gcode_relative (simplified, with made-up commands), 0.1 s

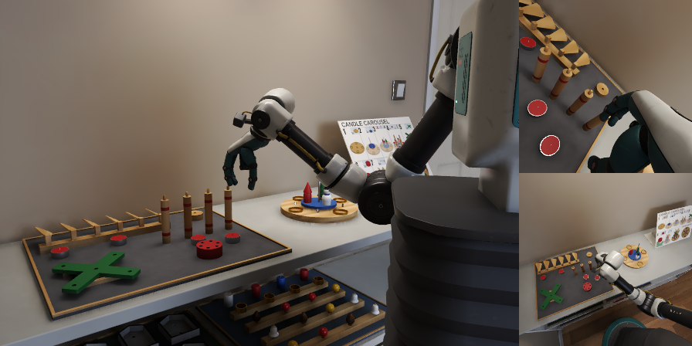R 512 -329 969, 0 0 -100, 88 -48 1, 52, tips 15 13 124, 24 80 125, 6 81 125, -10 40 66, -21 39 59. Base. Camera 192 657 1205, 26 -94 -20, -96 -27 0

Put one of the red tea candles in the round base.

G91 G1 X3.0 Y14.0 Z-15.6 A-0.1 B-0.1 C2.7 S52.5
